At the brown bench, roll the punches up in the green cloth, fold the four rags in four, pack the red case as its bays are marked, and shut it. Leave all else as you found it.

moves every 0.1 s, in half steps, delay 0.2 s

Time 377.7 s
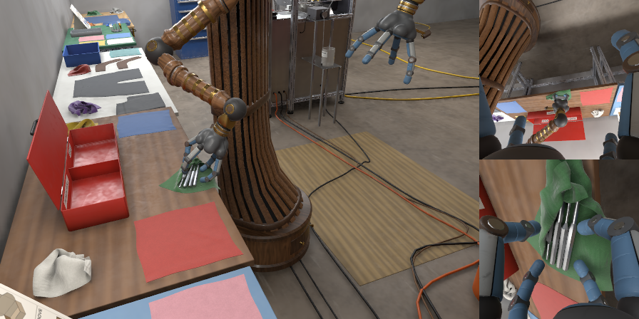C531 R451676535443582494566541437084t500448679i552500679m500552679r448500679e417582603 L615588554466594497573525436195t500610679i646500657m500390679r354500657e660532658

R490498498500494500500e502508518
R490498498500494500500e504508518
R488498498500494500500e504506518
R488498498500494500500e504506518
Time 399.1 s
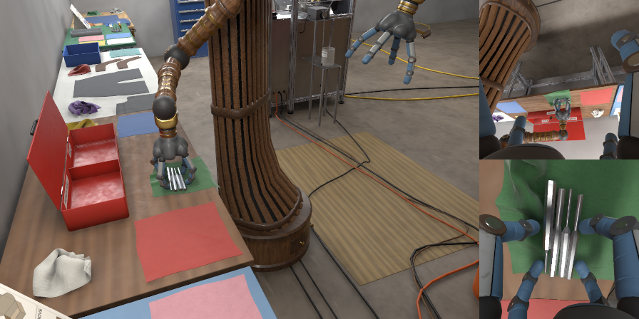C531 R433681529500600500592500460087t500446678i554500678m500553678r448500678e429595632 L615588554466594497573525436195t500610679i646500657m500390679r354500657e660532658

R499500504t500503500i496499500m500496500r503500500
Ri497499500r502501500
R499502502500498500500t500503500i496499500m499496500r503501500
R499502502
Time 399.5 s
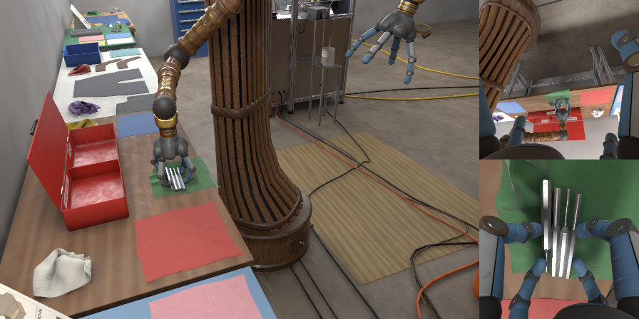C531 R433681529500600500592500461074t500452677i546501677m501546677r456499677e428595632 L615588554466594497573525436195t500610679i646500657m500390679r354500657e660532658

hold
hold
Ri496499499
R499504502500498500500
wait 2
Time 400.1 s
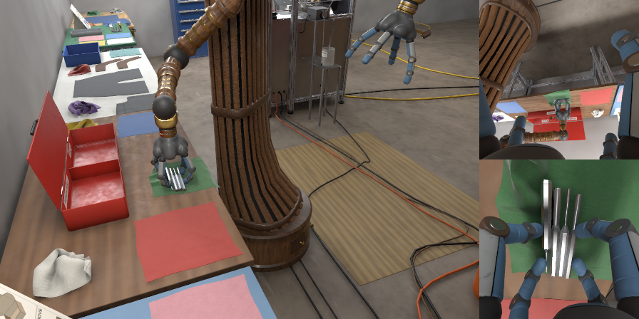C531 R433681529500600500592500462073t500453678i546501678m501545678r456499677e428595632 L615588554466594497573525436195t500610679i646500657m500390679r354500657e660532658

hold
R499500502
R499498504m500497499
R499496504r503501499
R499494504t500501500
R498494506t500503500i495499499m499496500r505501499
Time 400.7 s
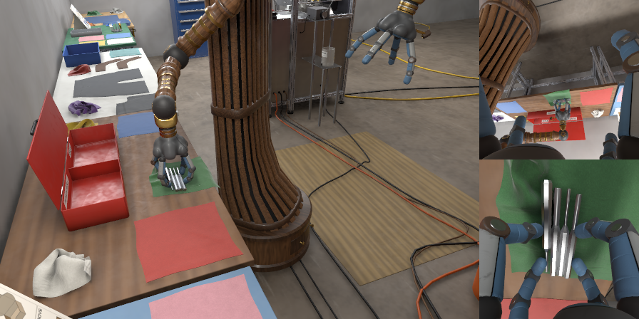C531 R433681529500600500593500462072t500453678i545501677m501545677r456499677e428595632 L615589554466594497573525436195t500610679i646500657m500390679r354500657e660532658

R496496509i495499499
R496498511t500503499i494499499m499495499r506501499
R496498511t500503499i494499498m499494498r507501498
R496498511t500504499i493499498m499492498r508501498
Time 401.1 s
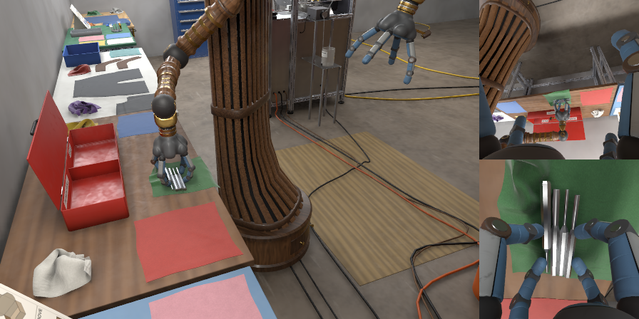C531 R432680530500600500593500462070t500455678i544501677m501544678r456499678e428594633 L615588554466594497573525436195t500610679i646500657m500390679r354500657e660532658

R496498511t500504499i492499498r509501497
R496498511t500505499i491498498m499491497r510501497
R496498511t500505498i490498497m498490496r511502496
R496500511t500506498i490497496m498489496r512502495
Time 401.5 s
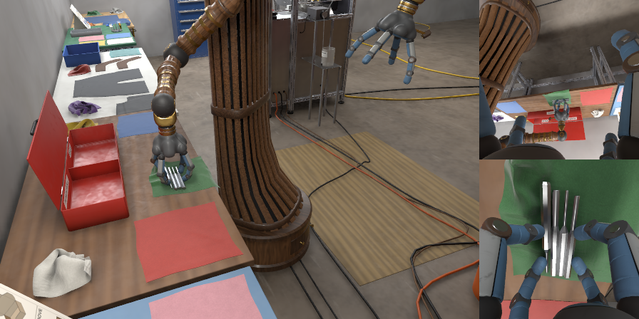C531 R432680531500600500593500463067t500456677i542502677m502543678r457498678e428594635 L615588554466594497573525436195t500610679i646500657m500390679r354500657e660532658

R496500511t500506498i489497496m498488496r513502495
Rt500507498i488497496m498487496r514503495
R499502504i487497495m498486495r515503494
R499504502t500508497i486496494m497486494
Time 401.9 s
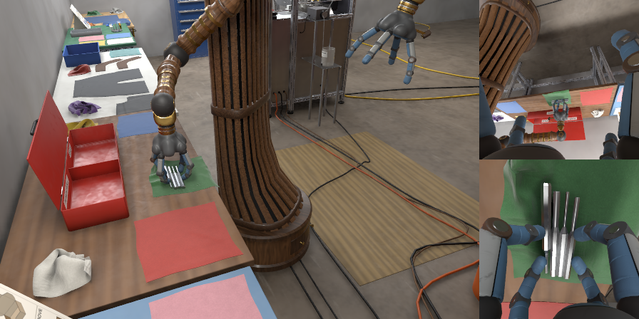C531 R431680533500600500593500463064t500457677i541504677m503541677r459496678e428594636 L615588554466594497573525436195t500610679i646500657m500390679r354500657e660532658

R499504502t500509497i485496494m497485494r516504493
R499504502i484496494m496484494r517504493
hold
hold
hold
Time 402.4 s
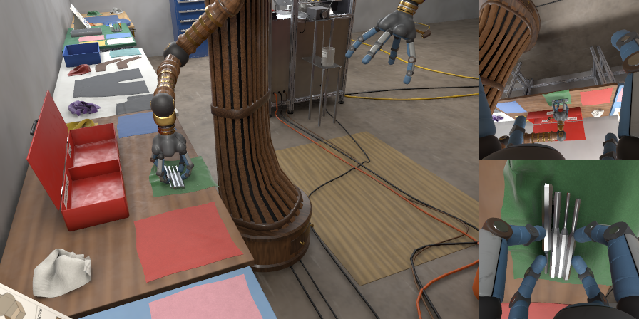C531 R431680534500600501593500463062t500458676i540505677m504539677r461495677e428593636 L615588554466594497573525436195t500610679i646500657m500390679r354500657e660532658

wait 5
Rt500509497
Rt500505498i489495496m495491496r510506495
Rt500503499i492496497m496493497r507504497
Rt500502500i494496498m496495498r505504498
Rt500499501i500496500m496501500r499504500
R499502502t500493502i508496502m496509502r491504502
Rt500492502i509496502m496510502r489504502
Rt500492502i510495502m496510502r489505501
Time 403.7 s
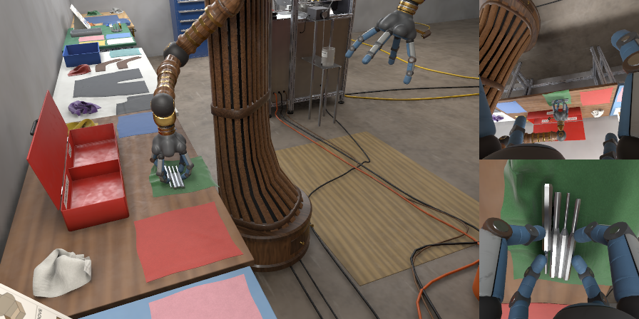C531 R431680533500600501593500463062t500458677i541505677m505540676r461494677e428593636 L615588554466594497573525436195t500610679i646500657m500390679r354500657e660532658

Rr493504501
Rt500497500i507497501m499504500r495502500
Rt500499500r499500500
Rt500497500i504500500m501503500r497499500
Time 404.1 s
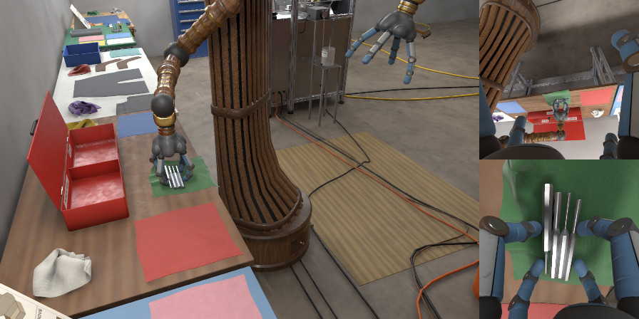C531 R431681533500600500593500463082t500449679i551500679m500550679r449500679e428594636 L615588554466594497573525436195t500610679i646500657m500390679r354500657e660532658

R499498502i501501500
hold
Rt500499500
Rt500497500i502501500m500503500r497500500
hold
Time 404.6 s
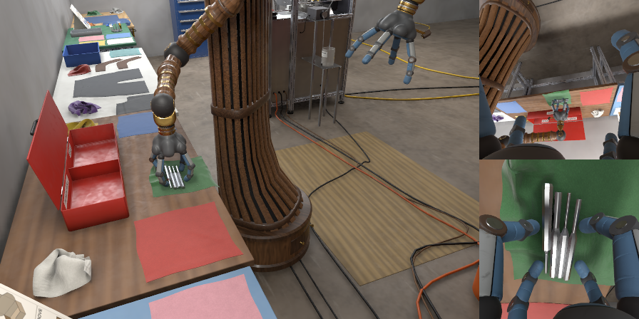C531 R431681533500600500593500463090t500445679i556500679m500554679r445500679e428594637 L615588554466594497573525436195t500610679i646500657m500390679r354500657e660532658

Rm500503500
hold
R499490502t500499500i501500500r499500500
R499478502m500501500
R499472504t500498500i502500500m500502500r498500500
R499470504t500499500i501500500m500501500r499500500
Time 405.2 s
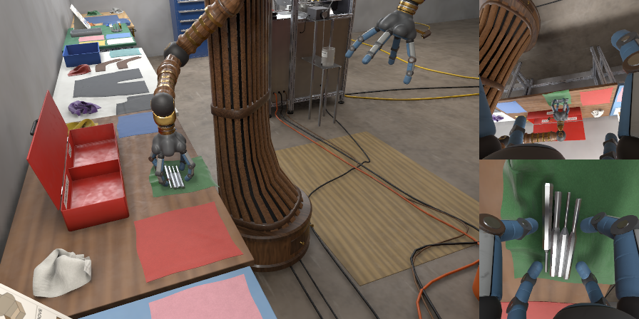C531 R431679533500600500593500463095t500442679i557500679m500557679r443500679e428594637 L615588554466594497573525436195t500610679i646500657m500390679r354500657e660532658

R499470502t500498500i502500500m500502500r498500500e498496499
R499470502t500501500i498500500m500499500r501500500
R486468510500502500500t500505500i494500500m500495500r505500500
R465466519500504500500t500506500m500494500r506500500e497494514
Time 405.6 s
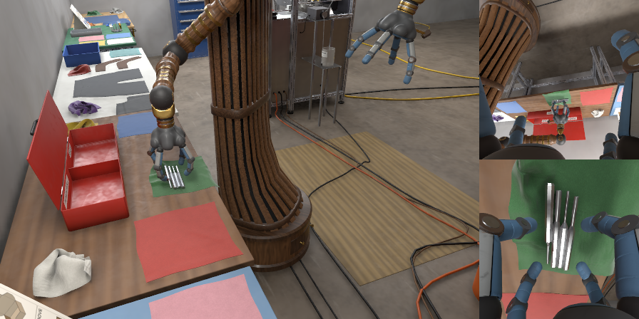C531 R431673533500600500593500463098t500441679i559500679m500559679r441500679e427592637 L615588554466594497573525436195t500610679i646500657m500390679r354500657e660532658

R453464523500506500500t500510500i490500500m500490500r510500500e504500518
R450462524500508500500t500505500i494500500m500490500r506500500
R466474517t500505500i494500500m500495500r505500500
R486490510t500502500i499500500m500499500r501500500
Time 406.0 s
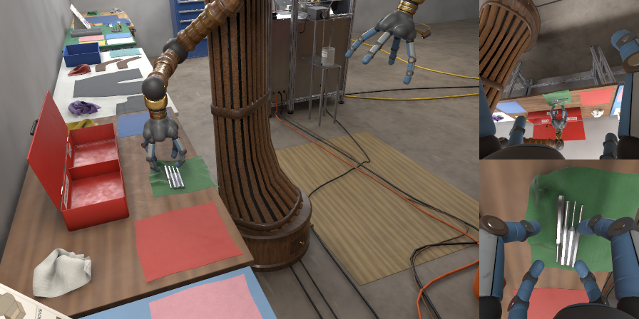C531 R423666537500600500591500459081t500450679i550500679m500551679r449500679e427591641 L615588554466594497573525436195t500610679i646500657m500390679r354500657e660532658

Rt500506499i492500498m500494499r508500498
Rt500503500i497500500m500498500r503500500
R499498502t500503499i495500499m500496499r505500499
R497498503501502498500i498500499r501500499
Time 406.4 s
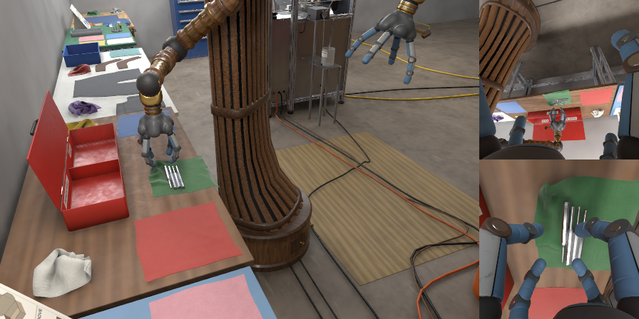C531 R420664538500600500591500458073t500453679i546500679m500546679r453500679e426589642 L615588554466594497573525436195t500610679i646500657m500390679r354500657e660532658

R495500502501502496500t500499500i501500500m500501500r499500500
R495502502500504494500t500494501i507500501m500507501r493500501
R494502504500504494500t500497501i505500501m500504501r497500501
R494502504502504494500t500493501i508500501m500507501r493500501
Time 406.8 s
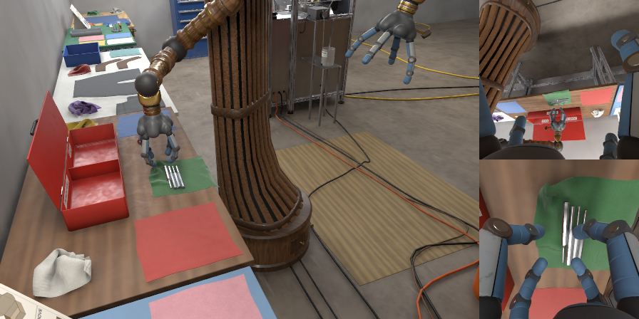C531 R420664538502600501590499457069t500455678i543500678m500544678r456500678e426589642 L615588554466594497573525436195t500610679i646500657m500390679r354500657e660532658

R497502503502502494500t500499500i502500500m500501500r498500500
R497502503500502494500t500494500i507500500m500506500r493500500
R494500504500504494500t500500499i501500500m500501500r499500500
R494500504502504494500t500494500i506500500m500506500r494500500
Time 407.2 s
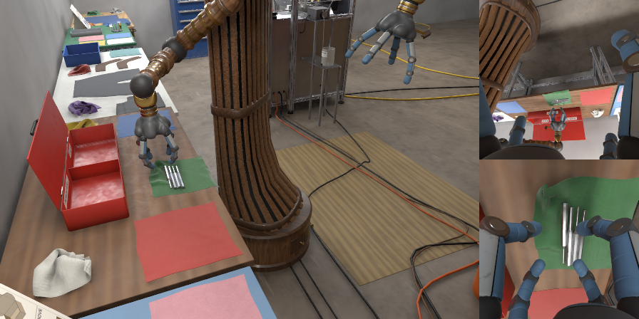C531 R419664538506600502589495455080t500450679i550500679m500550679r450500679e426589641 L615588554466594497573525436195t500610679i646500657m500390679r354500657e660532658

R495502502502504494500t500499500i501500500m500502500r499500500
R495502502500504494500t500494500i506500500m500507500r494500500
R495502502500502494500t500499500i501500500m500501500r499500500
R494500504502502494500t500494500i506500500m500506500r494500500
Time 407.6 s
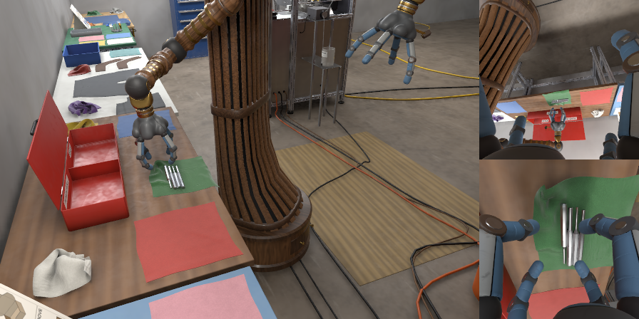C531 R418665539511599503587492452089t500446679i554500679m500554679r446500679e426590640 L615588554466594497573525436195t500610679i646500657m500390679r354500657e660532658

R496500505502504494500t500499500i501500500m500501500r499500500
R494502504502504494500t500494500i507500500m500506500r494500500
R494502504502504494500t500499500i501500500m500501500r499500500
R495502502500504494500t500494500i506500500m500506500r494500500
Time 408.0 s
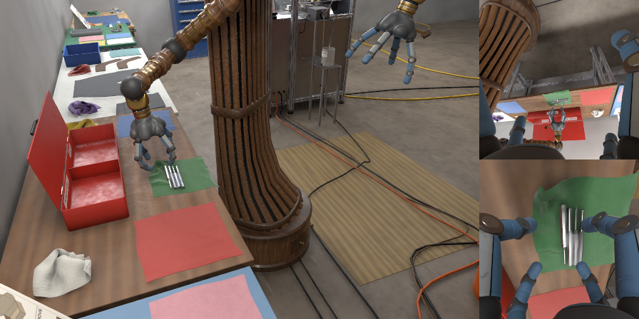C531 R417665539516599504586488450098t500441679i558500679m500559679r442500679e426590639 L615588554466594497573525436195t500610679i646500657m500390679r354500657e660532658

R495502502500504494500t500499500i501500500m500501500r499500500
R494500504502502494500t500494500i506500500m500507500r493500500
R494500504502502494500t500499500i501500500m500501500r498500500
R495502502500504494500t500494500i507500500m500506500r494500500
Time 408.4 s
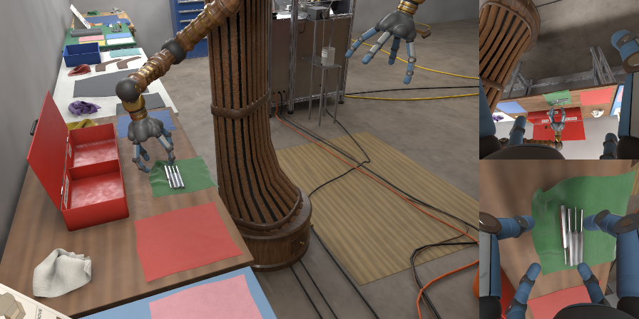C531 R417666539520598504584485447106t500437679i562500679m500562679r438500679e426590638 L615588554466594497573525436195t500610679i646500657m500390679r354500657e660532658

R497502503500504494500t500499500i502500500m500501500r499500500
R494502504502504494500t500494500i507500500m500507500r494500500
R494502504502504494500t500490500i510500500m500511500r489500500
R495508502t500489500i512500500m500512500r488500500
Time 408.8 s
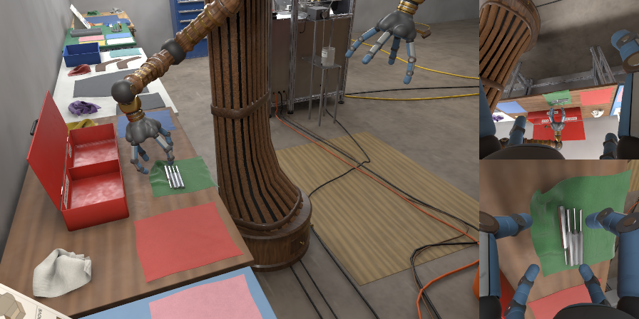C531 R416667539525597505581482445114t500433679i567500679m500567679r433500679e425590637 L615588554466594497573525436195t500610679i646500657m500390679r354500657e660532658

R497518503i508500500
R499524504
R499524502
R497524501
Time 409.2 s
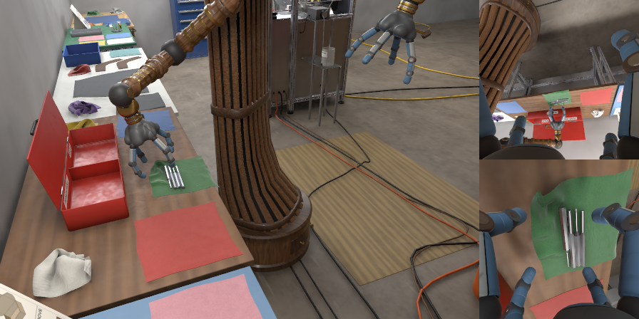C531 R415670539527596505580481444137t500422679i578500679m500578679r422500679e426591635 L615588554466594497573525436195t500610679i646500657m500390679r354500657e660532658

R497526501
R499520504
R501512503
R501508503
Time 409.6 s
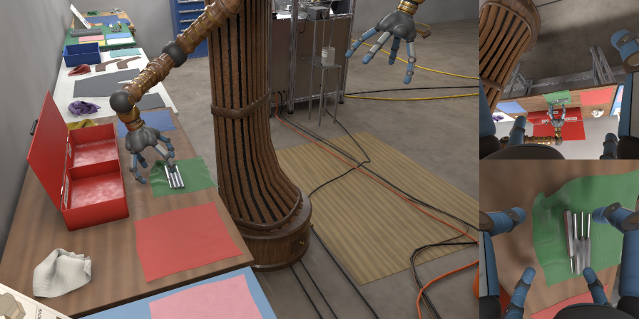C531 R415675539527596505580480444138t500421679i579500679m500579679r421500679e427592634 L615588554466594497573525436195t500610679i646500657m500390679r354500657e660532658

R501508503
R502504505
R505500504
R507500505
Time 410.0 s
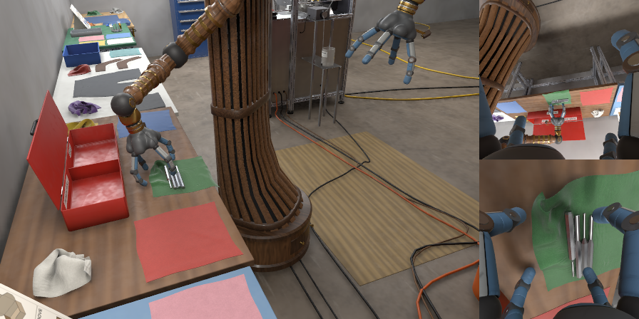C531 R415678539527596505580481444138t500421679i579500679m500579679r421500679e427593634 L615588554466594497573525436195t500610679i646500657m500390679r354500657e660532658

R509498505
R509498505501498498500
R509500505
R508500507
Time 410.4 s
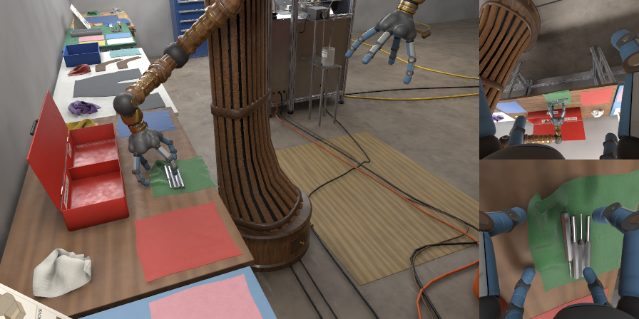C531 R417678540527596505580481444138t500421679i579500679m500579679r421500679e428594635 L615588554466594497573525436195t500610679i646500657m500390679r354500657e660532658

R508500507
R509498505
R509498504500498500500
R509500505
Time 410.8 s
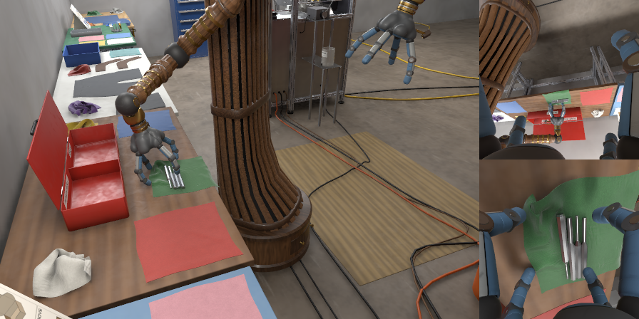C531 R419678541527596505581480444138t500421679i579500679m500579679r420500679e428594636 L615588554466594497573525436195t500610679i646500657m500390679r354500657e660532658

R509500505
R509498505
R509498505
hold
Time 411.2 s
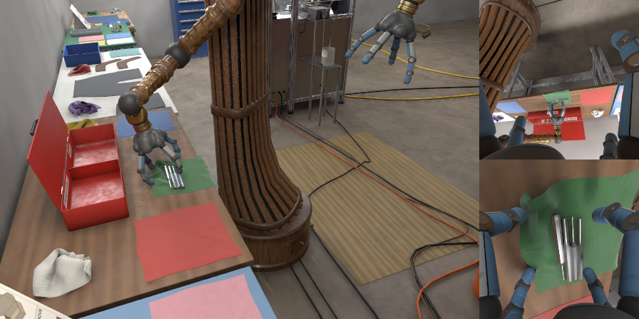C531 R421678541527596505581481445138t500421679i579500679m500579679r420500679e429595637 L615588554466594497573525436195t500610679i646500657m500390679r354500657e660532658

hold
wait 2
R502496505500498500500
R504492506
R505490504
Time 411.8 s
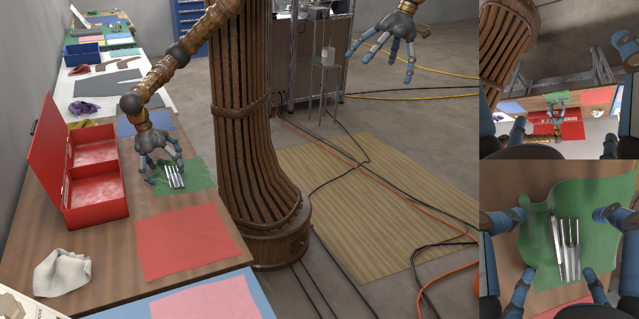C531 R422678541527596506581480445138t500421679i579500679m500579679r421500679e429595637 L615588554466594497573525436195t500610679i646500657m500390679r354500657e660532658

R505490504
R505490504500498500500
R505490504
R505488504501498498500
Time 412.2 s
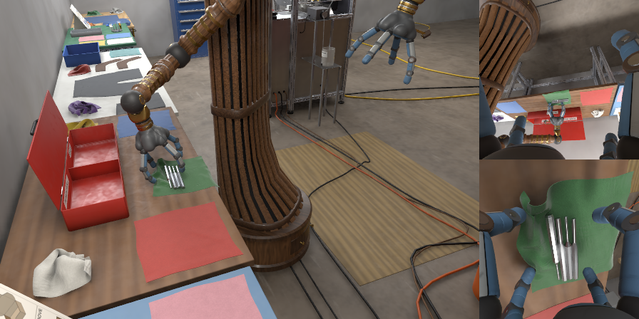C531 R423676542527596506582481446138t500421679i579500679m500579679r421500679e429595638 L615588554466594497573525436195t500610679i646500657m500390679r354500657e660532658

R504488506501496498500
R506490507
R508490507499498497500
R507488505499496497500
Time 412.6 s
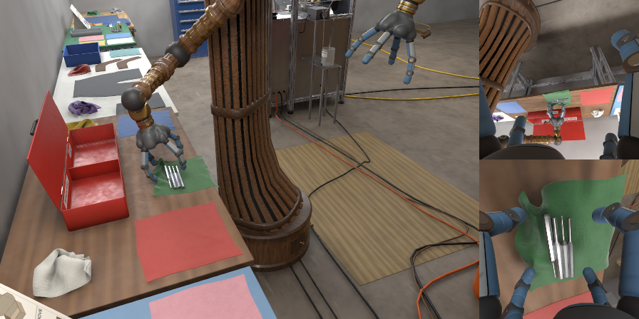C531 R424674542527596507583480447138t500421679i579500679m500579679r421500679e429594639 L615588554466594497573525436195t500610679i646500657m500390679r354500657e660532658

R507488505501496498500
R509490505
R511494506501498498500
R510494508501496498500
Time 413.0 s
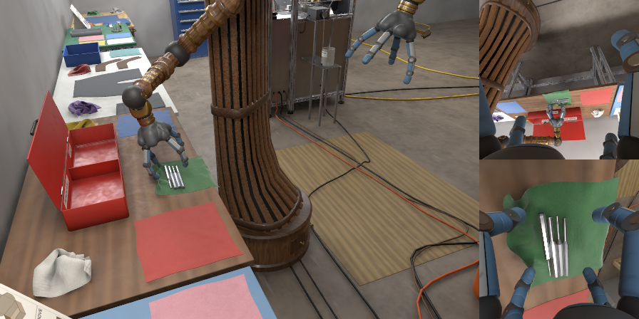C531 R426672543528596507584480449138t500421679i579500679m500579679r421500679e429593639 L615588554466594497573525436195t500610679i646500657m500390679r354500657e660532658

R510492508501496498500
R511492506
R511494506499498497500
R507496505
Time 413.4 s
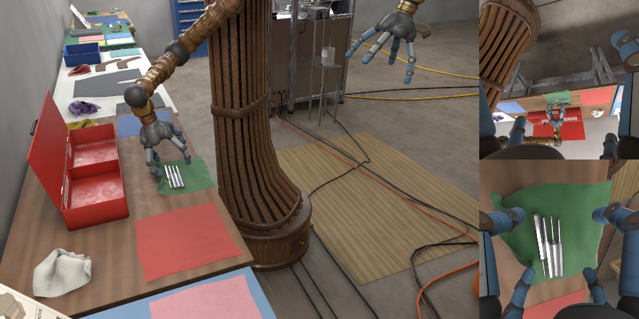C531 R428671544529595509585479451138t500421679i579500679m500579679r421500679e429593640 L615588554466594497573525436195t500610679i646500657m500390679r354500657e660532658

hold
hold
hold
R496498492500498500500t500502500i498500500m500498500r502500500
R494498483t500506500i493500500m500492500r508500500e497504473
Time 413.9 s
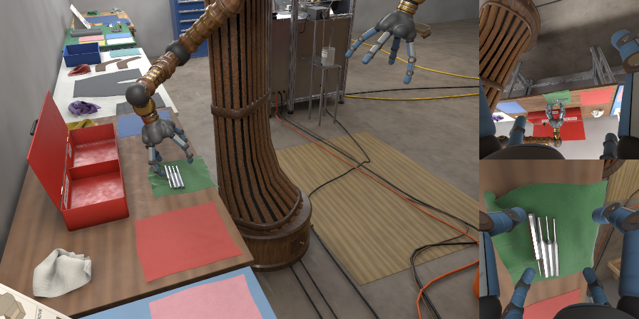C531 R430670545530595509585478452138t500421679i579500679m500579679r421500679e429593641 L615588554466594497573525436195t500610679i646500657m500390679r354500657e660532658

R493500478t500505500i496500500m500495500r505500500
R496502477499498502500i497500500m500497500r504500500
R493500478t500507499i490500499m500490499r510500499
R493498478t500504500i495500500m500495500r505500500
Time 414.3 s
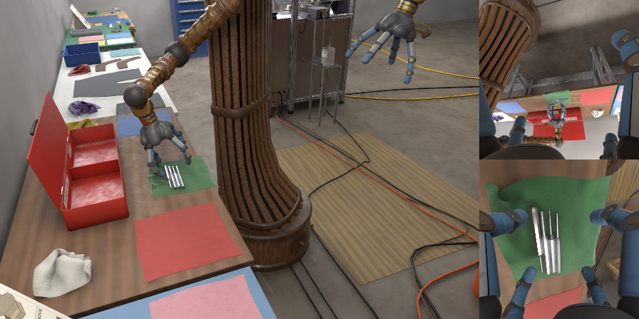C531 R429670541530595509585478453128t500426679i574500679m500574679r426500679e428594637 L615588554466594497573525436195t500610679i646500657m500390679r354500657e660532658

R492498480499498502500t500501500i499500500m500499500r501500500
R493500478t500505500i494500500m500494500r506500500
R493500478t500502500i497500500m500497500r502500500
R493500478t500502500i496500500m500496500r504500500
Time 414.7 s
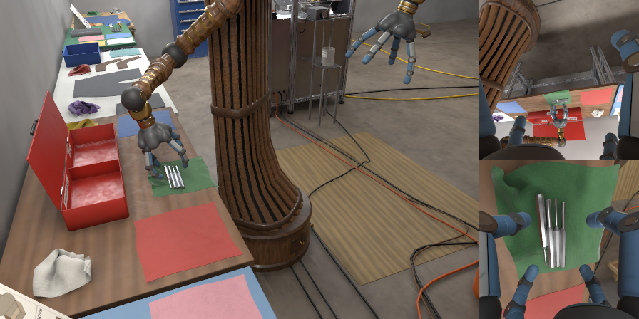C531 R428670536528595510586479454119t500430679i569500679m500569679r431500678e427593631 L615588554466594497573525436195t500610679i646500657m500390679r354500657e660532658

R493500478497498501500t500507500i490500499m500490499r510500499
R495500479t500505500i495500500m500495500r505500500
R495498479499498502500t500505500i497500500
R493498478t500503500i496500500m500496500r503500500
